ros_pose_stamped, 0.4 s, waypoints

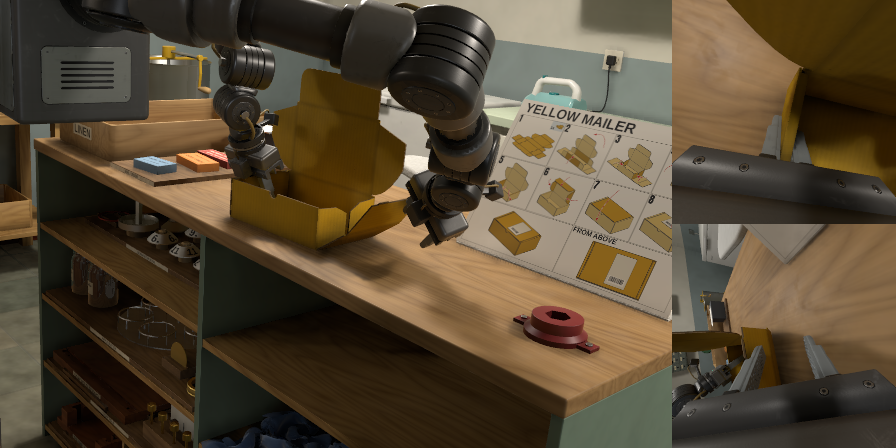R 580 -258 70, 35 73 -58, 12 -65 -75, 54. L 511 111 25, 43 8 -90, 18 -98 0, 9. Base. Camera -338 -1216 454, 59 76 -29, 80 -59 8
right_pose: {position: {x: 0.5796, y: -0.2578, z: 0.0701}, orientation: {x: -0.890, y: 0.022, z: -0.187, w: 0.416}}
right_gripper: {position: 0.0542}
left_pose: {position: {x: 0.5115, y: 0.1108, z: 0.0255}, orientation: {x: -0.971, y: -0.087, z: -0.221, w: 0.021}}
left_gripper: {position: 0.0090}
base: {forward: 0.0000, left: 0.0000, turn_left: 0.000}

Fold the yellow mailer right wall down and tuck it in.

right_pose: {position: {x: 0.5654, y: -0.1868, z: 0.0795}, orientation: {x: -0.890, y: 0.029, z: -0.191, w: 0.414}}
right_gripper: {position: 0.0572}
left_pose: {position: {x: 0.5157, y: 0.1121, z: 0.0151}, orientation: {x: -0.964, y: -0.095, z: -0.246, w: 0.026}}
left_gripper: {position: 0.0000}
